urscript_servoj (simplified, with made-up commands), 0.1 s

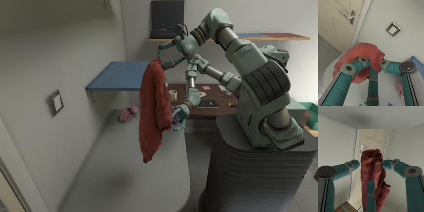R joints 117 38 -138 136 -19 -46 74, 482 -14 984, 56 79 -24, -72 61 34, 51, tips 0 -34 147, 29 16 147, -29 17 147. L joints 144 26 -90 89 -141 126 -3, 526 165 1351, 79 22 -57, 61 -36 71, 6, tips 0 17 143, 9 2 147, -7 3 147. Torso joints 266. Base. Camera 496 806 1543, 5 -88 -48, -100 -5 -2
right: servoj([2.0442, 0.6573, -2.4055, 2.3665, -0.3383, -0.7997, 1.2840])
right: rq_move(163)
right: set_thumb([0.000, -0.034, 0.147])
right: set_index([0.029, 0.016, 0.147])
right: set_middle([-0.029, 0.017, 0.147])
left: servoj([2.5048, 0.4488, -1.5697, 1.5477, -2.4563, 2.1965, -0.0572])
left: rq_move(244)
left: set_thumb([0.000, 0.017, 0.143])
left: set_index([0.009, 0.002, 0.147])
left: set_middle([-0.007, 0.003, 0.147])
set_torso([0.266])
set_base([0.000, 0.000, 0.0000])

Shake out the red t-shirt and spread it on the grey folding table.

right: servoj([1.9947, 0.5554, -2.3798, 2.3756, -0.2017, -1.0309, 1.1943])
right: set_index([0.029, 0.017, 0.147])
left: servoj([2.5084, 0.4139, -1.6142, 1.5308, -2.4868, 2.2320, -0.0153])
left: rq_move(209)
left: set_thumb([0.000, 0.002, 0.135])
left: set_index([-0.027, 0.015, 0.119])
left: set_middle([0.027, 0.015, 0.119])
set_base([0.000, 0.000, 0.0002])
